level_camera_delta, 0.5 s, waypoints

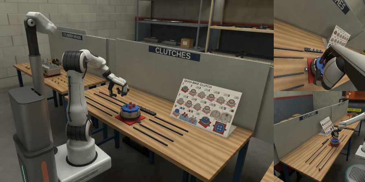R -119 609 1446, 1 100 -1, 98 -1 19, 14, tips 25 41 154, 25 92 156, 9 62 105, -14 57 94, -30 56 84. Base. Camera 755, 1 36 93, 100 -2 0

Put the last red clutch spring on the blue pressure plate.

R360523617500463501501t500500500i500500500m500500500r500500500l500500500 B500500500
